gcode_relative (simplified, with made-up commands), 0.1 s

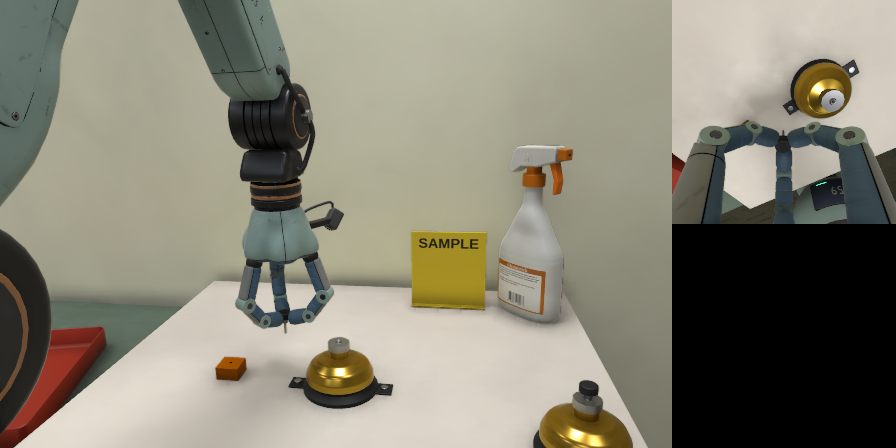R 370 80 84, 1 1 -100, -70 -71 -1, 11, tips 0 -14 132, 11 7 132, -11 7 131. Base. Camera -105 -309 362, 81 53 -25, 53 -85 -4

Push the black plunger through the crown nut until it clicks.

G91 G1 X5.6 Y-17.3 Z3.6 A0.0 B0.0 C0.0 S0.0
M100 (thumb) 0.0 1.0 -1.0
M100 (index) -1.0 -1.0 -1.0
M100 (middle) 1.0 -1.0 -1.0
